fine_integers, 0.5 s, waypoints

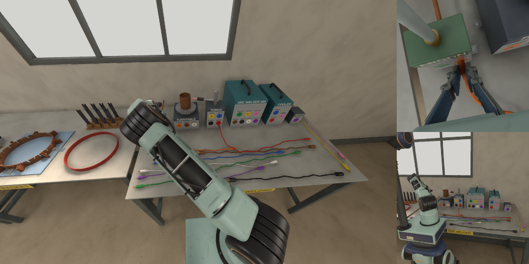R 682 336 846, 43 0 -90, -1 -100 0, 14. Base. Head -4 46. Camera -3 129 1481, 70 -5 -72, -7 -100 0
68172,33633,84615,30640,-146,6890,1410,0,0,0,-707,8022

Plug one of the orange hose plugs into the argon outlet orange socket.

68258,33656,84650,30665,-121,6759,2630,60,0,-15,-683,8015
